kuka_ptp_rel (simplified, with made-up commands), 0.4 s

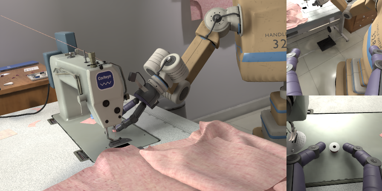R joints 33 36 12 105 -69 -101 -163, 478 -596 18, 42 -74 -53, -87 -49 0, 32, tips 0 -24 146, 0 24 146. L joints 96 48 -30 137 -65 30 -149, 278 79 248, 4 -87 -50, -100 -7 4, 126, tips 0 75 146, 0 -74 147. Torso joints 277. Camera 1384 -316 344, -94 -20 -26, -17 97 -15

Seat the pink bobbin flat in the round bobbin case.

R: PTP_REL {A1 -0.53, A2 1.51, A3 -1.57, A4 -0.68, A5 0.09, A6 1.27, A7 2.17}
R: GRIP(31.9)
